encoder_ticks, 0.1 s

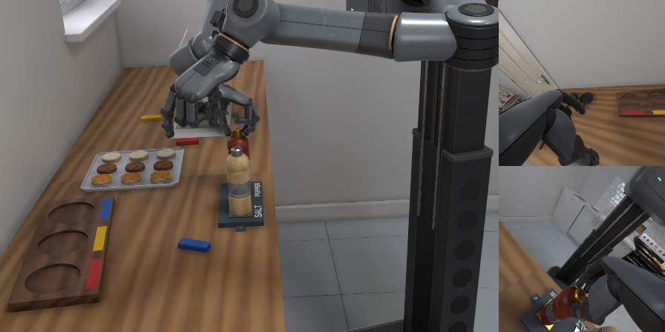R joints 69 44 -83 97 113 -88 -115, 429 -97 1035, -1 0 -100, -100 6 1, 28, tips 17 25 124, 26 69 125, 6 69 124, -13 40 66. L joints 25 77 -25 117 51 -69 72, 600 337 1221, 7 -19 -98, -91 -42 1, 46, tips 17 -4 124, 27 -88 125, 6 -44 75, -13 -40 66. Torso joints 869. Base. Camera 751 1391 1610, -21 -89 -41, -97 25 -6
2830,2554,1105,3152,3329,1049,738,28,17,25,124,26,69,125,6,69,124,-13,40,66,2332,2925,1763,3377,2631,1261,2869,46,17,-4,124,27,-88,125,6,-44,75,-13,-40,66,869,0,0,2048

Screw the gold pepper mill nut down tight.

2830,2554,1106,3148,3330,1050,740,22,17,30,124,26,65,125,6,65,124,-13,40,66,2332,2925,1763,3377,2631,1261,2869,46,17,-3,124,27,-88,125,6,-44,75,-13,-40,67,869,0,0,2048
